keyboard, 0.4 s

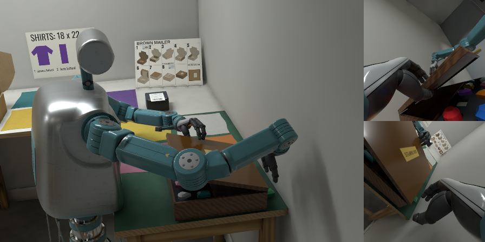R 258 741 1209, 13 99 2, -14 0 99, 50, tips 15 15 125, 21 79 126, 4 79 125. L 26 754 1494, 36 49 -80, -50 82 28, 29, tips 15 -24 124, 21 -68 125, 4 -68 125. Base. Camera 899, -2 41 91, 100 5 0

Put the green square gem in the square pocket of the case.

R> d11 f12 w47 e1 j1 L> a4 f15 s3 i5 l2 index 0 -1 0 middle 0 -2 0
